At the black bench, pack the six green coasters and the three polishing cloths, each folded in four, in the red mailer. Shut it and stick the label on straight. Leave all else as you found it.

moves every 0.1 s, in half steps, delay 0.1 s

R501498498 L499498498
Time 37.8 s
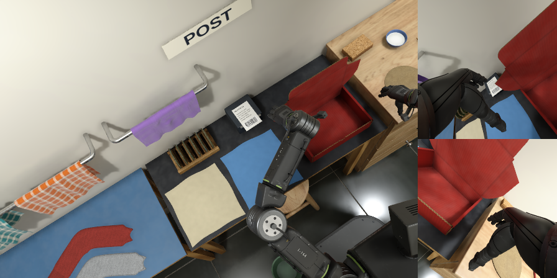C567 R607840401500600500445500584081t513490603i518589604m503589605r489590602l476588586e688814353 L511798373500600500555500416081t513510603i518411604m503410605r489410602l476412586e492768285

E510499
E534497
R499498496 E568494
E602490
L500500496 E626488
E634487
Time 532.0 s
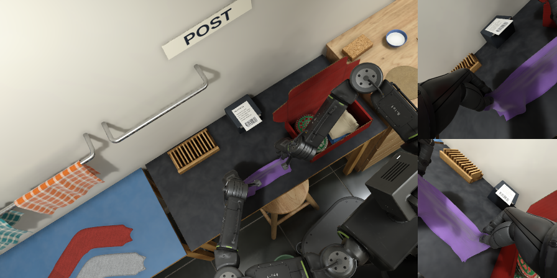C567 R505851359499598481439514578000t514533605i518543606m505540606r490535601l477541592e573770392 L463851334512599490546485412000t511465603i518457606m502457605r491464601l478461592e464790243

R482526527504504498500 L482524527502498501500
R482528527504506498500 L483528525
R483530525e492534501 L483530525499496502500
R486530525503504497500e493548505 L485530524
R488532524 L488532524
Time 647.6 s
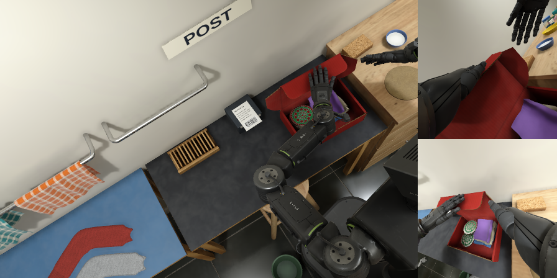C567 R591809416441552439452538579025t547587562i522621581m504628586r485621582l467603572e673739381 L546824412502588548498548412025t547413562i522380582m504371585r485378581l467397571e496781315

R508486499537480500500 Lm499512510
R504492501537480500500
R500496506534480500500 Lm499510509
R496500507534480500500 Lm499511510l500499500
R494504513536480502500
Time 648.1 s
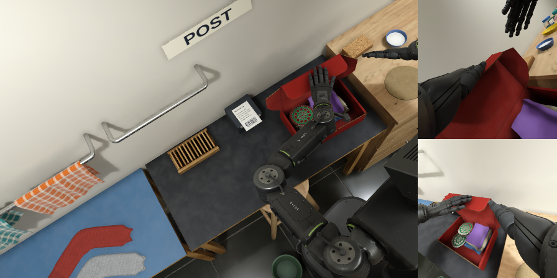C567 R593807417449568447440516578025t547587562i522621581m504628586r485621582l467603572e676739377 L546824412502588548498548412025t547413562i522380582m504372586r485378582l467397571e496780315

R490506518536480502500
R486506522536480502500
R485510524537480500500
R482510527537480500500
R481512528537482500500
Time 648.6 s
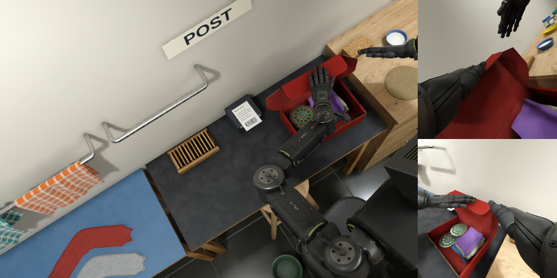C567 R591809421456580460428495570025t547587562i522621581m504628586r485621582l467603572e676742379 L546824412502588548498548412025t547413562i522380582m504371585r485378582l467396571e496780315

R478512529536480502500
R479514527536480502500
R479514527536480502500 Lm500511511
R479514527537482500500
R476514524536482502500
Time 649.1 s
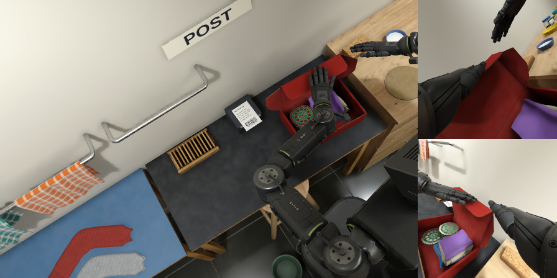C567 R588812428460589477419478554025t547587562i522621581m504628586r485621582l467603572e673746382 L546824412502588548498548412025t547413562i522380582m504371585r485378582l467396571e496780315

R469514521534482500500
R459514517533484502500 Lm499511511
R448516511531484501500
R442518506531484501500 Lr500514513
R440520499531484501500 Lm499511510
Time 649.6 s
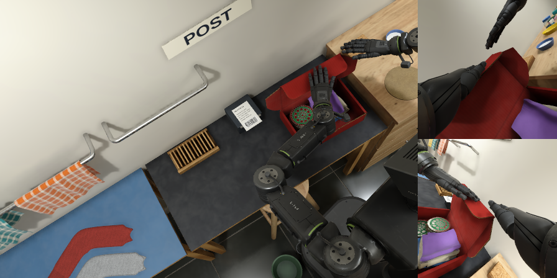C567 R580815433461592494413465536025t547587562i522621581m504628586r485621582l467603572e669751387 L546824412502588548498548412025t547413562i522380582m504371586r485378582l467396571e496780315

R448520492528486501500 Lm499511511
R459520489521488500500 Lm499511510
R472520489513494501500 Lm500511511
R482518490
R490512494
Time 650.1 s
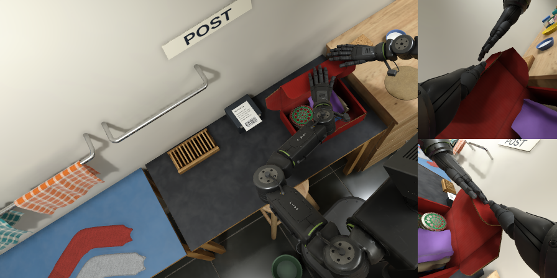C567 R570820433461592508410460520025t547587562i522621581m504628586r485621582l467603572e664756391 L546824412502588548498548412025t547413562i522380581m504371585r485378581l467396571e496780315

R495504496500500500500
hold
R500500500 Lr500515513
Lm500512511
hold
R500506500 Lm499511510
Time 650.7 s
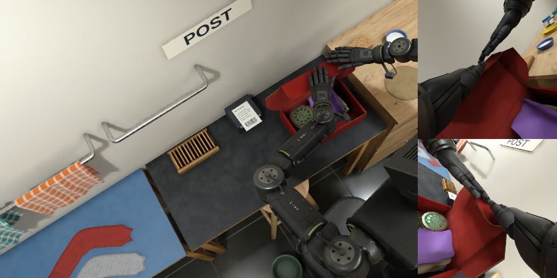C567 R569821432461592508410460520025t547587562i522621581m504628586r485621582l467603572e663757392 L546824412502588548498548412025t547413562i522380581m504371586r485378582l467396571e496780315

R500512500
R500516500
R500516500 Lr501515513
R500516497 Lm500511510
R500518497
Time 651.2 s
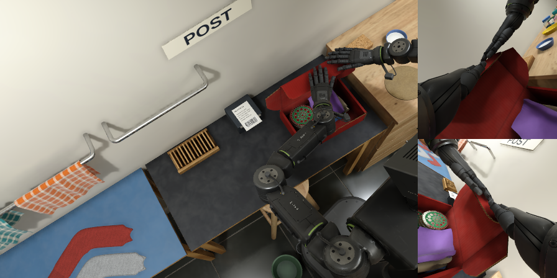C567 R569823432461592508411460519025t547587562i523622580m504629586r485621582l467603572e663758392 L546824412502588548498548412025t547413562i522380581m503371585r485378582l467396571e496780315

R500518497i500497503
R500516500m500499502 Lm500512511
R501516498i500497504m500499502
R501516498i500495507m501497504r501500500
R501518498i499494508
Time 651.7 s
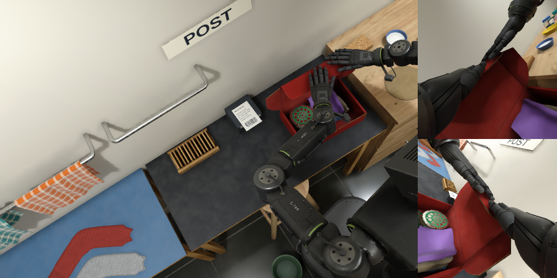C567 R569825432459591509411458519028t547587562i523624576m503632581r485622582l467603572e662759392 L546824412502588548498548412025t547413562i522380581m504371586r485378582l467396571e496780315

R501518498 Lm499512511
R500518497i500492509m501495506
R500514497m501495506 L498512499m499508508
R501516496i499492509m501494507 L498514496m499508507r500512510
R501516496i499492509m501493508
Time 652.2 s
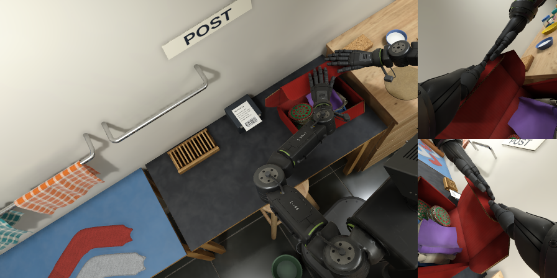C567 R569826432460591510411459518027t547587562i523623578m503631583r485622582l467603572e662760392 L546825412502588547498547412023t547413562i522380581m504374589r486381585l467396571e496780315

L498516499m499507506r500511510
Rm501492509 L497516500r500511509
Ri500491510 L497516500r500510509
Ri500490510m502491509 Lm499507507r500510509
Ri500490511m502491510 Lm499506506r500509508
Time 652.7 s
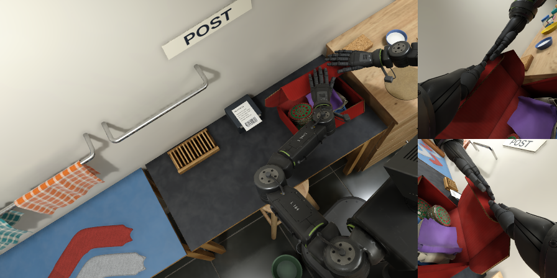C567 R569827432459591511411458517027t547587562i522623578m503631583r485622582l467603572e662760392 L546825411502588547498547412024t547413562i522380581m504373588r485380584l467396571e496781315

R503516497 L497516500m499506506
R503518497 Lm499505505r500509508
R503520497i500489512m502491510 L497516500r500509508
R501520496i499488512m503490511 Lm499505505
R501520496 L498516499r500509509
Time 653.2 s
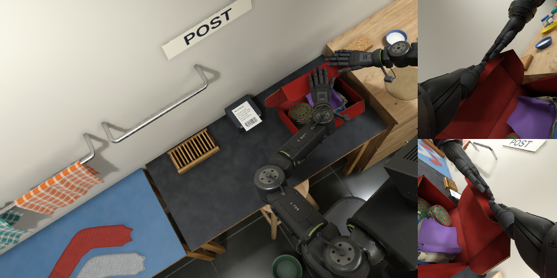C567 R569827432459591511411458517027t547587562i523623578m503631583r486622582l467603572e662761392 L546826411502588547498547412024t547413562i522380581m504372587r485379583l467396571e496781315

R501520496i499487513
R502522494i500487513m503488512
L497514500m500505506
Ri500486513 L496516502
Rm504488512 Lr500509509
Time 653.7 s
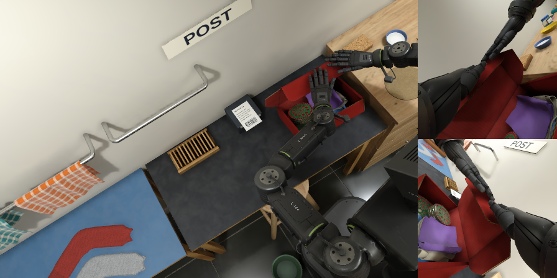C567 R569827432459590512411457515026t547587562i522622579m503630584r486622582l467603572e662761392 L547827411502588547498547412025t547413562i522380581m503371586r485378582l467396571e496782315

R502522494i500486513m504487512 Lm500506507
Ri500486513m504487513 L497514503m499507507
L497516503m499508508
Rm505487513
Ri499486513 Lm499506506
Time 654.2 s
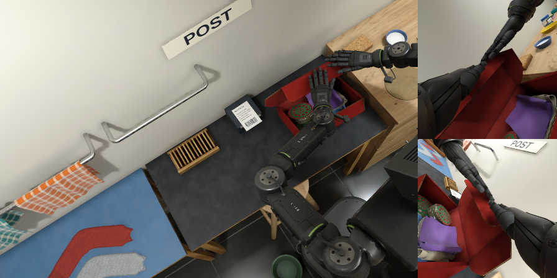C567 R569827432459590512411457515026t547587562i523621580m502630584r486622582l467603572e662761392 L546827411502588547498547412025t547413562i522380581m504371586r486378581l467396571e496782314

Ri499486513m505486514 Lm499505505r499510510
Ri499486513m505485514
Lm499506506
Rm506485515 Lr499510510
Ri499486512m506485514
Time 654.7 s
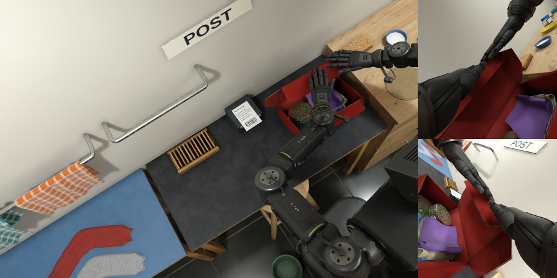C567 R569827432459590512411457515025t547587562i523620582m502630584r486622582l467603572e662761392 L546827411502588547498547412025t547413562i522380581m504371585r486377581l467396571e497782314

hold
hold
Rm506484514
hold
Ri498488511 L497510503r498511510
